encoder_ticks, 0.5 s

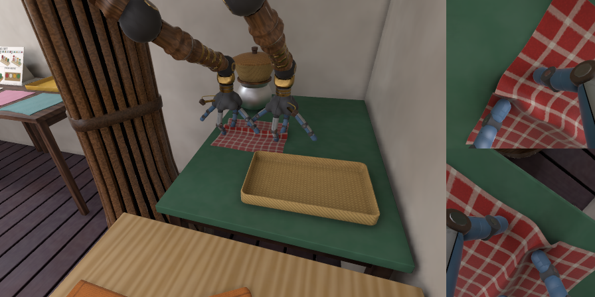R joints -54 47 -89 49 54 -64 0, 146 397 19, 0 -1 -100, -37 93 -1, 53, tips 0 -36 179, 146 0 158, -1 37 180, -146 0 158. L joints -7 60 136 96 -47 -56 -5, 345 525 20, 0 -2 -100, 36 -93 2, 48, tips 0 36 179, 145 0 158, 2 -31 178, -146 0 157. Torso joints 655. Base. Camera 975 -223 565, -69 49 -54, 60 80 -6
1433,2581,1035,2603,2665,1318,2042,53,0,-36,179,146,0,158,-1,37,180,-146,0,158,1968,2733,3599,3141,1515,1410,1990,48,0,36,179,145,0,158,2,-31,178,-146,0,157,655,0,0,2048

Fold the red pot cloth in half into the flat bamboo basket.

1439,2577,1034,2608,2659,1324,2049,44,0,-33,179,146,0,158,0,28,179,-146,0,158,1959,2732,3602,3143,1518,1423,1995,48,0,33,179,146,0,158,0,-33,179,-146,0,157,655,0,0,2049
